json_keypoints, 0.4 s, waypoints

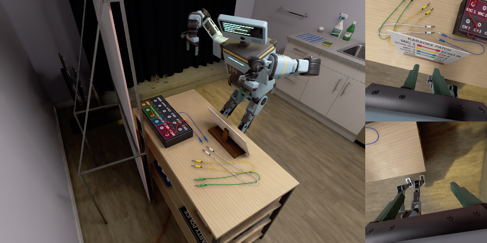R 338 -318 368, 0 0 -100, 0 -100 0, 110. L 448 374 355, 26 0 -97, 0 -100 0, 33. Base. Camera 1298 1068 1086, -40 -64 -66, -85 53 0
{"right": {"points": [337.9, -317.5, 488.2, 337.9, -252.8, 368.0, 337.9, -382.8, 368.3]}, "left": {"points": [417.5, 374.4, 470.8, 448.4, 347.6, 354.9, 448.3, 400.7, 354.8]}, "base": [0.0, 0.0, 0.000]}

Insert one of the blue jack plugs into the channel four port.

{"right": {"points": [338.1, -319.1, 487.7, 338.1, -254.2, 367.7, 338.1, -384.2, 367.7]}, "left": {"points": [417.8, 372.8, 471.1, 448.6, 346.2, 355.2, 448.5, 399.3, 355.1]}, "base": [-6.8, 31.5, 0.029]}
